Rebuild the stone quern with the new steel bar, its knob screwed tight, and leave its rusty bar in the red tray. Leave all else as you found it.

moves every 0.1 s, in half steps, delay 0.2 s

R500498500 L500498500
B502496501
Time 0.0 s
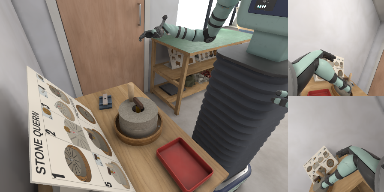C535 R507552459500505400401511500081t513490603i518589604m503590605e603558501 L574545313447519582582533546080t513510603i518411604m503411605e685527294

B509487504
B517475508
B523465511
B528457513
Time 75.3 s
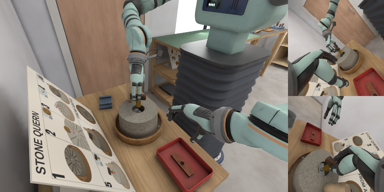C535 R495580360499600500487500401009t512529604i517551605m503551605e487519455 L526575319477594526561535429063t513499605i518423606m503422606e617530310

hold
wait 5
R500498504 L500498502
hold
hold
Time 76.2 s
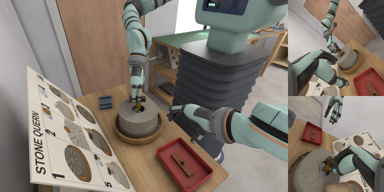C535 R494581360499600500487500401009t512529604i517551605m503551605e487520455 L526575319477594526561534429063t513499605i518423606m503422606e616530310

R500496502
hold
R500498502
R500504502
R500510500500500502500
R502510500
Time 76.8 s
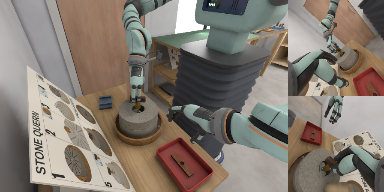C535 R494582360499600500487500401009t512529604i517551605m503551605e487520455 L526575319477594526561534429063t513499605i518423606m503422606e616530310

R502508502
R498504502
R498500502
R498498504
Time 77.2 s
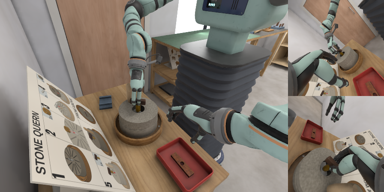C535 R494584360498600500487500401009t512528604i517550604m503550605e488521454 L526575319477594526561534429063t513499605i518423606m503422606e616530310

hold
R500500504
hold
R502500502
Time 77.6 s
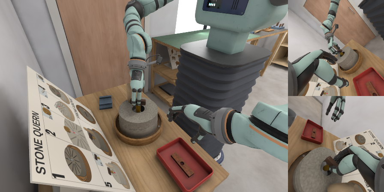C535 R494584360498600500487500401009t513529604i517550604m503551605e488522454 L526575319477594526561534429063t513499605i518423606m503422606e616530310

R500500500e501494492
hold
R498500502500504500500
R498500504500526500500
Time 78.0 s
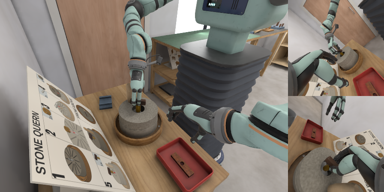C535 R494584360498600500487500401009t512528604i517550604m503550605e488521453 L526575319477594526561534429063t513499605i518423606m503422606e616530310

R500500502500548500500
R498500502500558500500
R498500504500562500500t500513496i500494499m501495498
R500500504500562502500
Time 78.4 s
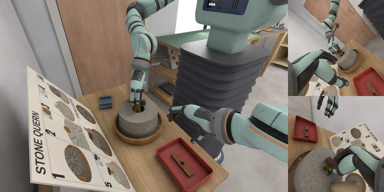C535 R494584360499600501458500409009t512528604i517550604m503551605e491525453 L526575319477594526561534429063t513499605i518423606m503422606e616530310

R500500502500558502500
R498496502500536502500
R498492504
R500492504t503513496i500495498
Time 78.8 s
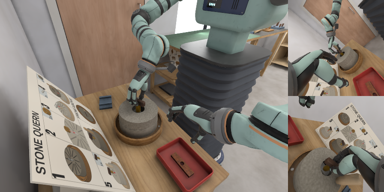C535 R494584360499600502427500431010t510528604i518549605m504551605e496531448 L526575319477594526561534429063t513499605i518423606m503422606e616530310

hold
hold
hold
R500496504t502510497i499496499m499495498
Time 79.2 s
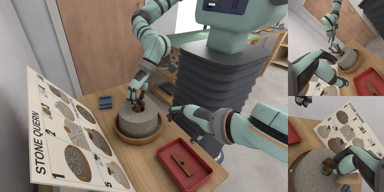C535 R494584360498600502427500432010t511528605i518549605m504552605e496531448 L526575319477594526561534429063t513499605i518423606m503422606e616530310

R500500504t500503499i500499499m500498499
Rt500499500i500501500m500501500
Rt500498500m501502500
R500496504t500498500i500502500m500502500
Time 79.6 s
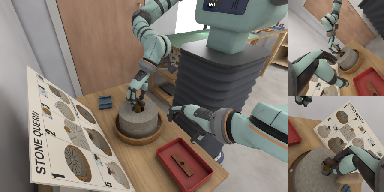C535 R494584360498600502427500432012t511527605i518551605m504553605e496531448 L526575319477594526561534429063t513499605i518423606m503422606e616530310

R500494502t500497500i500502500m500502500
R500488502t500495500i500505500m500504500
R500482502t501496500i500504500m500502500e492488497
R502472502
R502468504m499500500
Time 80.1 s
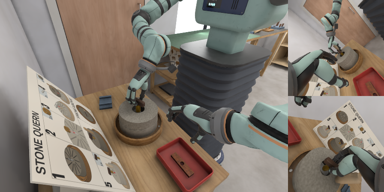C535 R494582360498600502427500432021t511522605i518555605m504556605e495529448 L526575319477594526561534429063t513499605i518423606m503422606e616530310

R500478504t501500500
hold
R500496502
hold
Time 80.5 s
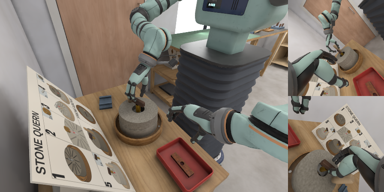C535 R494578360498600502427500432022t512522605i518556605m503556605e494528448 L526575319477594526561534429063t513499605i518423606m503422606e616530310

Rt500503500i500499500m500497500
Rt500506500i500496500m500495500
Rm500495500
Rt500505500i500496500m500495500
Rt500505500i500496500m500495500
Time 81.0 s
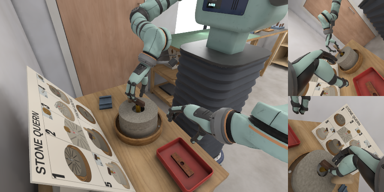C535 R494578360498600502427500432014t513526605i518553605m503552605e494528448 L526575319477594526561534429063t513499605i518423606m503422606e616530310

Rt500505500i500496500m500495500
Rt500505500i500496500m500495500
Rt500505500i500496500m500494500
Rt500505500i500496500
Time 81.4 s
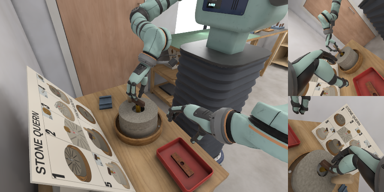C535 R494578360498600502427500432002t513532605i518548605m503546606e494528448 L526575319477594526561534429063t513499605i518423606m503422606e616530310

Ri500496501
R500498502i500495500
R495498495502494500500t500505499i499498499m500498499
R488496485504486502500t500507498i499497498
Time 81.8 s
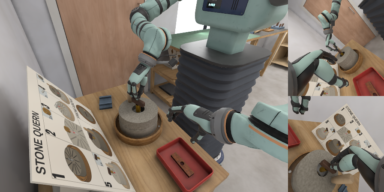C535 R494578360498600502427500432000t513535605i518545606m503542606e494528448 L526575319477594526561534429063t513499605i518423606m503422606e616530310

R483496478507478505500t500506498
R481500474507476505500t500504498i500498499
R488516483504484502500i500497499
R496528498t501504499
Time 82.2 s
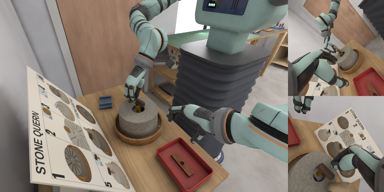C535 R490579354495600507438502421000t512537604i518545605m503542605e494525444 L526575319477594526561534429063t513499605i518423606m503422606e616530310

R494520517
R489506529
R495498541
R506496550
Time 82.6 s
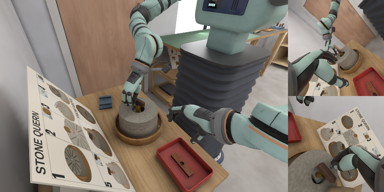C535 R489583357495600507439503420000t513537605i518545605m503542605e494526446 L526575319477594526561534429063t513499605i518423606m503422606e616530310

R524498545t500505498i499496498e488504534
R537498536t500502499i499497499e494504521
R547498518
R550498498t501505498i500495499m501498499
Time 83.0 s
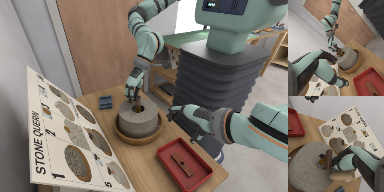C535 R493583366495600507439502421000t512538604i517545605m503542605e491528454 L526575319477594526561534429063t513499605i518423606m503422606e616530310

R545500472t502511496i500491497m501496498
R525500455t502513495i500492497m500495498
R502498449t502512495m500499499
R482500454t501509496i499494497m500503501
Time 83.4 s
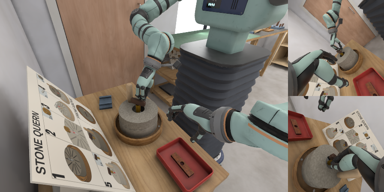C535 R501583360495600507439502421000t513538604i518544605m504535602e495529448 L526575319477594526561534429063t513499605i518423606m503422606e616530310

R463500464t501508497i499495498
R451498480t501512495i499492496m500501500
R450496506t500505498i500495498m500502501
R457496529t500502499i500497499
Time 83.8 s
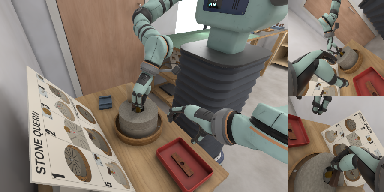C535 R493584353495600507439503421000t513539604i518545605m504538603e497527442 L526575319477594526561534429063t513499605i518423606m503422606e616530310

R477496545i500497499m500500501e476494537
R498496551i500497499
R516498548t500505498i500494498m499500500
R531500539t500510496i499490496m500499499
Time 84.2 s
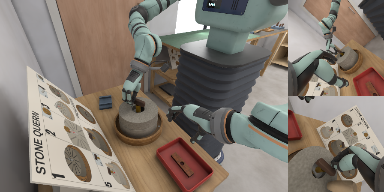C535 R489583361495600507439502421000t513539603i518546606m504539604e492526450 L526575319477594526561534429063t513499605i518423606m503422606e616530310

R543498523t501511495
R551498506t501511496i498490496
R550498482
R533498460
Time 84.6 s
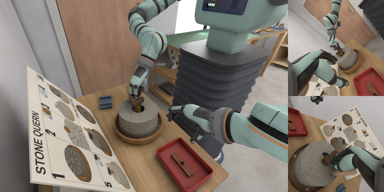C535 R498584366495600506439502421000t512540603i518545605m504539603e493529454 L525575319478594526561534429063t513499605i518423606m503422606e616530310

R510498450
R488500451t501509496i500492497
R469502461m500502501
R455498475
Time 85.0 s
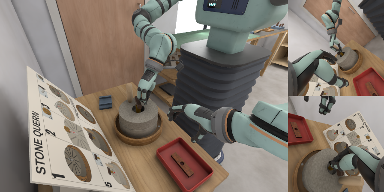C535 R500584357495600507439503421000t513540604i518545605m504537603e497529444 L526575319477594526561535429063t513499605i518423606m503422606e616530310

R449496498t500503499i499495498m500502501e490482497
R452496520t500500499i499497499m500502501
R471496540
R490496552i500497499m500500501
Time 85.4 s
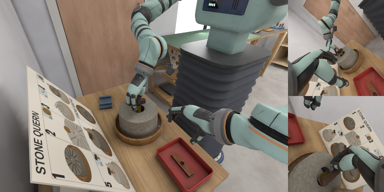C535 R490584355495600507439503421000t513539604i518546606m504539604e495526444 L526575319477594526561534429063t513499605i518423606m503422606e616530310

R510496549t499503499i499495498m500501500
R525498543t500508498i499492497m500499500
R540498529t501510496i498490496m500498499
R548500514t501511496
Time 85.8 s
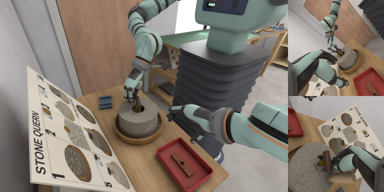C535 R491584365495600507439502420000t513540603i518546606m504539604e492528453 L526575319477594526561534429063t513499605i518423606m503422606e616530310

R549498488
R544500466
R520500453t502509496m500499499
R496498450t501508497i500492497
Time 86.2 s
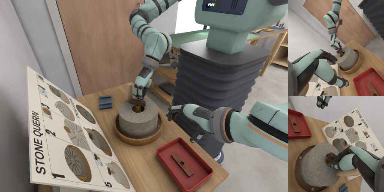C535 R501584362495600507439502421000t513540604i517545606m504537603e495530450 L526575319477594526561534429063t513499605i518423606m503422606e616530310

R475500457t501508497m500503501e509482461
R460500469t501509497m500501501
R450496490t501506498i499493498m500501501
R451494510t500499499i499498499m500502501
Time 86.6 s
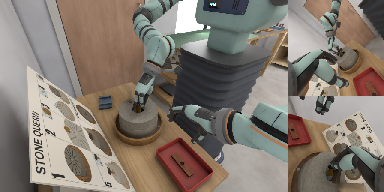C535 R495585353495600508439503421000t513541604i518546606m504538604e497528442 L526575319477594526561535429063t513499605i518423606m503422606e616531310

R464496533t500498500
R482496549t500500499m500500501
R502496550i500497499
R520500546t500505498i500493498m500500499
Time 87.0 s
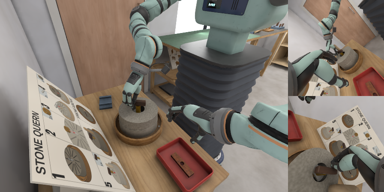C535 R488584359495600507439502420000t513540603i518547606m504539604e493527448 L526575319477594526561534429063t513499605i518423606m503422606e616530310

R537500536t500509496i499489496m500498498
R547498522t501510496e503508508
R548498498e510504483
R549498474i499490496
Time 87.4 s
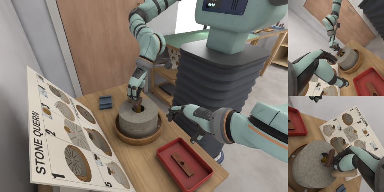C535 R494584367495600507439502421000t513541602i518546606m503539604e492529454 L525575319477594526561534429063t513499605i518423606m503422606e616530310

R529500456t502510496
R504498449
R482498454
R467500464
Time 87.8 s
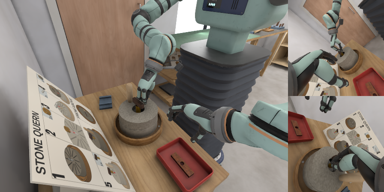C535 R501584359495600507439502421000t513540603i518545606m504536602e496530446 L526575319477594526561534429063t513499605i518423606m503422606e616530310

R463498478t501506497i499493497m500502501
R471496493t500499500i499497499m500503501
R486494502498500502500i500498499
R496496502
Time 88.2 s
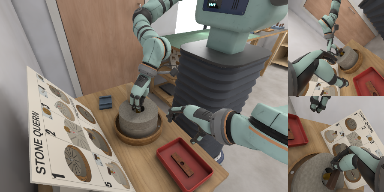C535 R494585353495600507439503421000t513541603i518546606m504538603e497527442 L525575319477594526561534429063t513499605i518423606m503422606e616530310

R500496502m500502501
hold
R500494502t499499499
R504482503t499493501i500502500m499507502
